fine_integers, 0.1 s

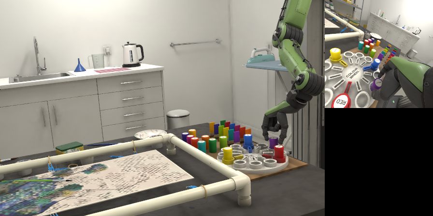R 279 -459 68, 6 -16 -99, -93 -37 0, 25, tips 15 19 124, 15 75 125, 6 43 74, -10 40 66. Base. Camera 1370 -1036 450, -96 18 -21, 20 98 -7
27856,-45934,6811,25158,-17035,2158,2522,1501,1880,12423,1495,7479,12545,621,4325,7379,-973,4027,6567,0,0,0

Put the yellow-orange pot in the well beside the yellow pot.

27949,-45916,7294,25157,-17029,2160,2541,1510,1891,12424,1489,7476,12546,615,4334,7429,-971,4029,6583,-18,0,-5
